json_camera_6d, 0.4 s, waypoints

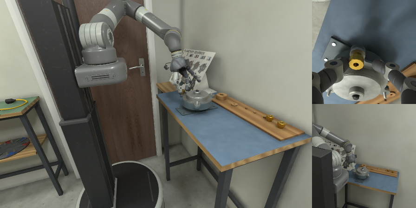R 160 -90 860, 25 94 22, 68 -33 65, 37, tips 0 -36 177, 30 125 157, 0 24 178, -30 125 157. Camera 372, -7 -91 -41
{"arm": {"position": [0.160, -0.090, 0.860], "rotation": [-0.687, 0.009, 0.727, 0.683, -0.333, 0.650], "gripper": 0.037, "thumb": [0.000, -0.036, 0.177], "index": [0.030, 0.125, 0.157], "middle": [0.000, 0.024, 0.178], "ring": [-0.030, 0.125, 0.157]}}

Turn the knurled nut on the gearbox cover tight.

{"arm": {"position": [0.124, -0.086, 0.859], "rotation": [-0.686, 0.009, 0.728, 0.683, -0.340, 0.647], "gripper": 0.027, "thumb": [0.000, -0.024, 0.174], "index": [0.030, 0.125, 0.157], "middle": [0.000, 0.025, 0.178], "ring": [-0.030, 0.126, 0.156]}}
